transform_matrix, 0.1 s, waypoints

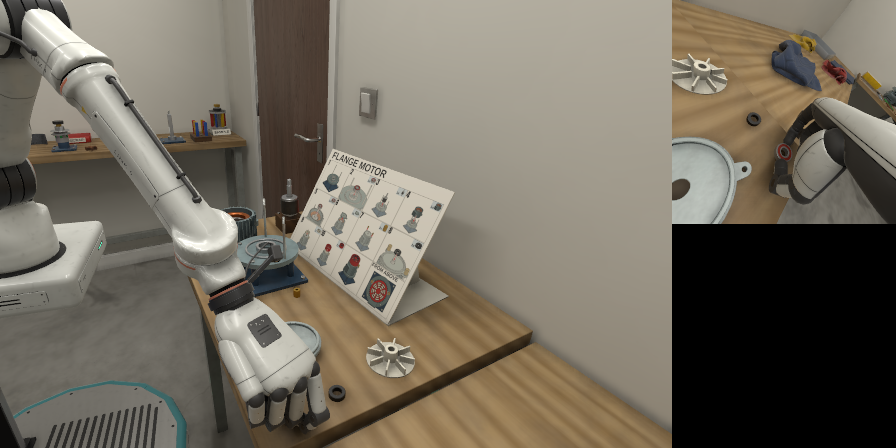R 535 -475 2, 1 -2 -100, 49 -87 2, 16, tips 24 40 154, 24 92 157, 9 63 91, -14 58 81, -31 59 73. Base. Camera 459 -889 512, 30 86 -41, 95 -32 3
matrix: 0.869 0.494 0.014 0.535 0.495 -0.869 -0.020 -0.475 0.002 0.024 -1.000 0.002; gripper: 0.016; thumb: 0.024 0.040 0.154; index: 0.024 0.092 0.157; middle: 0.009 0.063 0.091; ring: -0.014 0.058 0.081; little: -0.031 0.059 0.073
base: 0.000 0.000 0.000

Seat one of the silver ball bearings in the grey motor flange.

matrix: 0.866 0.500 0.015 0.535 0.500 -0.866 -0.015 -0.472 0.005 0.021 -1.000 0.007; gripper: 0.001; thumb: 0.024 0.044 0.153; index: 0.025 0.088 0.155; middle: 0.009 0.064 0.090; ring: -0.015 0.060 0.080; little: -0.030 0.059 0.073
